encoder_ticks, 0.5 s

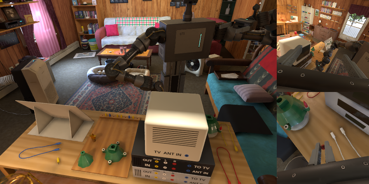R joints 43 57 -84 127 -22 -46 -101, 422 -208 871, 50 38 -78, 60 -80 0, 12. L joints 78 54 -35 138 -41 15 -65, 382 98 1392, 12 -98 -14, -99 -12 0, 110. Torso joints 816. Camera 1217 -547 1600, -83 13 -54, 17 98 -3
2533,2700,1093,3495,1793,1530,894,12,2936,2667,1652,3618,1587,2213,1310,110,816

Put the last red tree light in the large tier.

2603,2476,1044,3469,1658,1409,1032,8,2937,2667,1652,3618,1587,2213,1311,110,816
